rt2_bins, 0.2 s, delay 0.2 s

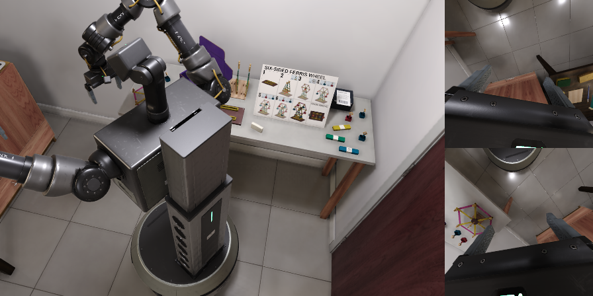R 455 -45 232, 0 0 -100, 0 100 0, 110. L 489 403 270, 0 0 -100, 0 100 0, 110. Base. Camera -508 377 1174, 38 -46 -80, -74 -67 5

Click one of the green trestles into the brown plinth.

0 128 128 128 128 128 128 0 128 128 128 128 128 128 0 129 128 103
